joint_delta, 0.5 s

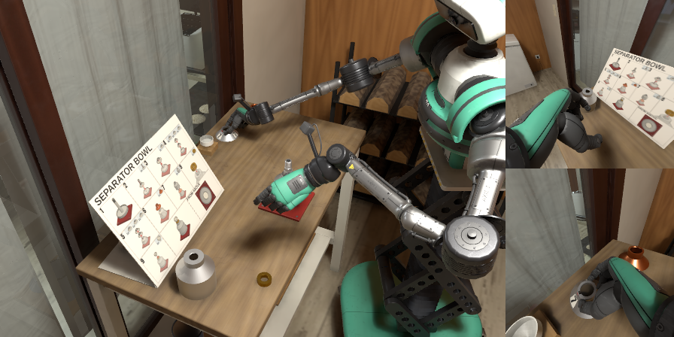R joints 53 25 -61 40 1 -53 145, 688 -391 831, 67 1 -75, 2 -100 0, 25, tips 16 19 124, 16 74 125, 6 44 72, -10 40 63, -21 39 58. L joints 45 65 -54 126 24 -68 120, 519 205 1036, 45 -45 -77, -71 -71 0, 34, tips 15 -13 124, 15 -80 125, 6 -44 74, -10 -40 66, -22 -39 60. Torso joints 336. Base. Camera 493 1097 1846, 5 -78 -63, -100 -6 -2

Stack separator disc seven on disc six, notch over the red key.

R493533509567511470482484t501510499i500490499m500500494r500501495l500502496 L500500500501500499500501t500499500i500500500m500500500r500500499l500500500 B500500500
